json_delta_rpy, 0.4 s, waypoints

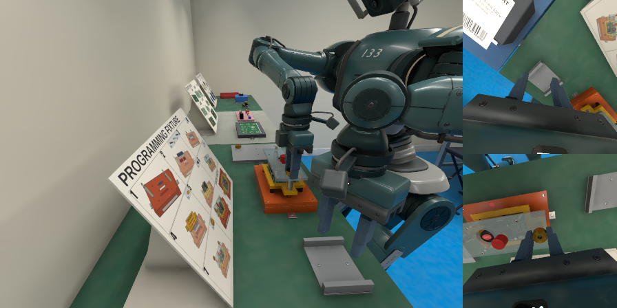R 312 125 118, 0 0 -100, -7 100 0, 26. L 314 382 143, 0 0 -100, 51 -86 0, 45. Base. Camera 487 633 400, -3 -91 -41, -100 4 -2

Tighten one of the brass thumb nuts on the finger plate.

{"right": {"position": {"x": 0.2, "y": 0.0, "z": 0.0}, "rotation": {"roll": 0.0, "pitch": 0.0, "yaw": -10.7}, "grip": 0.00}, "left": {"position": {"x": -0.1, "y": -0.4, "z": 0.5}, "rotation": {"roll": 0.0, "pitch": 0.1, "yaw": 0.0}}, "base": {"forward": -0.3, "left": 0.0, "turn_left": 0.0}}
